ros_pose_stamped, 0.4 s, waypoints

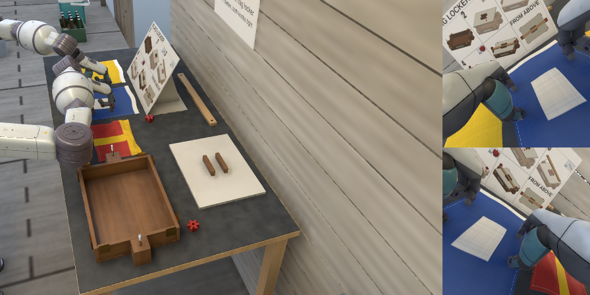R 702 120 15, 0 -1 -100, 100 -2 0, 35, tips 21 20 153, 21 96 155, 9 55 93. L 717 302 11, 0 0 -100, -100 2 0, 35, tips 22 -20 154, 22 -95 155, 9 -55 93. Base. Camera 551 -1469 1050, 33 71 -62, 93 -37 7
right_pose: {position: {x: 0.7020, y: 0.1197, z: 0.0155}, orientation: {x: 0.713, y: 0.702, z: -0.004, w: 0.003}}
right_gripper: {position: 0.0352}
right_thumb: {thumb_x: 0.0211, thumb_y: 0.0197, thumb_z: 0.1532}
right_index: {index_x: 0.0213, index_y: 0.0961, index_z: 0.1547}
right_middle: {middle_x: 0.0087, middle_y: 0.0546, middle_z: 0.0931}
left_pose: {position: {x: 0.7171, y: 0.3017, z: 0.0112}, orientation: {x: -0.700, y: 0.714, z: 0.001, w: 0.001}}
left_gripper: {position: 0.0347}
left_thumb: {thumb_x: 0.0216, thumb_y: -0.0200, thumb_z: 0.1536}
left_index: {index_x: 0.0216, index_y: -0.0955, index_z: 0.1547}
left_middle: {middle_x: 0.0085, middle_y: -0.0547, middle_z: 0.0926}
base: {forward: 0.0000, left: 0.0000, turn_left: 0.000}

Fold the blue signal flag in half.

right_pose: {position: {x: 0.7021, y: 0.1196, z: 0.0064}, orientation: {x: 0.713, y: 0.701, z: -0.003, w: 0.003}}
right_gripper: {position: 0.0346}
right_thumb: {thumb_x: 0.0212, thumb_y: 0.0196, thumb_z: 0.1533}
right_index: {index_x: 0.0213, index_y: 0.0946, index_z: 0.1547}
right_middle: {middle_x: 0.0080, middle_y: 0.0548, middle_z: 0.0932}
left_pose: {position: {x: 0.7175, y: 0.3022, z: 0.0053}, orientation: {x: -0.700, y: 0.714, z: 0.000, w: 0.002}}
left_thumb: {thumb_x: 0.0217, thumb_y: -0.0200, thumb_z: 0.1536}
left_index: {index_x: 0.0218, index_y: -0.0963, index_z: 0.1545}
left_middle: {middle_x: 0.0085, middle_y: -0.0548, middle_z: 0.0927}
